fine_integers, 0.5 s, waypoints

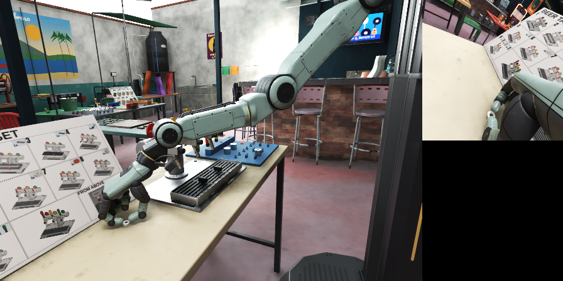R 665 481 784, 3 3 -100, 79 61 4, 3, tips 22 39 129, 24 70 131, 8 53 78, -13 50 70. Base. Camera 261 948 1149, 31 -92 -25, -95 -31 -4
66472,48103,78357,13737,28079,608,337,2246,3887,12864,2421,6962,13090,828,5306,7757,-1350,4977,6960,0,0,0

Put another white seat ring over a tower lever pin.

63041,38644,94590,14346,27725,613,1,2315,4263,12727,2528,6602,12942,824,5306,7817,-1348,4980,6950,-1,0,1
